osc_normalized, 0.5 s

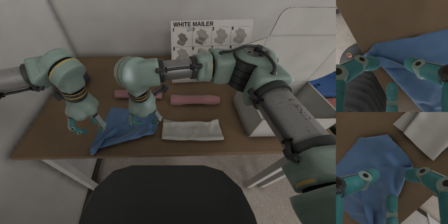R 444 84 86, 18 0 -98, -98 -12 -18, 40, tips 0 -28 147, 25 14 146, -24 14 146. L 401 275 91, -4 8 -100, 99 15 -3, 40, tips 0 28 146, 24 -14 146, -24 -14 146. Base. Head 0 50. Camera 103 2 535, 64 0 -77, 0 -100 0

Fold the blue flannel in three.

[0.068, -0.057, 0.060, 0.027, 0.195, -0.233, 0.43, 0.000, 0.000, 0.000, 0.000, 0.000, 0.000, 0.000, 0.000, 0.000, 0.286, -0.073, 0.038, -0.094, -0.038, -0.273, 0.43, 0.000, 0.000, 0.000, 0.000, 0.000, 0.000, 0.000, 0.000, 0.000, 0.000, 0.000, 0.000, 0.000, 0.000]
